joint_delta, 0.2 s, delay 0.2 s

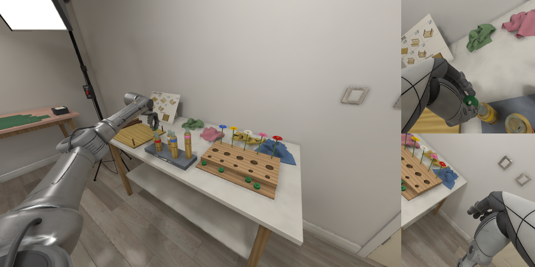R joints 13 106 31 111 -76 91 -148, 413 -381 371, 0 0 -100, 100 0 0, 104, tips 9 -10 133, 25 112 135, 7 113 135, -11 113 131. L joints 65 65 -40 56 70 -67 10, 785 605 157, 1 -1 -100, -99 -14 -1, 18, tips 16 -34 134, 25 -67 135, 5 -70 134, -11 -47 60. Torso joints 614. Base. Head 21 27. Camera 140 33 523, 83 32 -45, 36 -93 0

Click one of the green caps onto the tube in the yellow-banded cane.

L468502507522495524514485t504465484i497518493m500518492r500500500 B500500500
